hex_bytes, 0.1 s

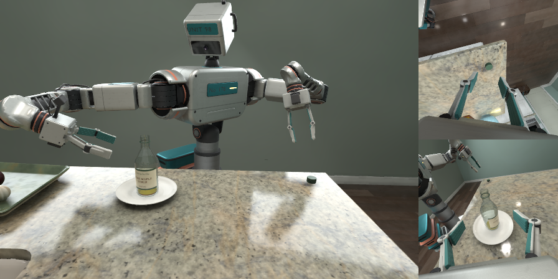R -295 268 754, 88 42 22, 25 0 -97, 125. L 375 289 979, 13 88 -45, 89 -31 -35, 58. Camera 444, 1 30 95, 100 -2 0

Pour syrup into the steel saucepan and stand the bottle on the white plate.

800800800800800800224800800800800800800987
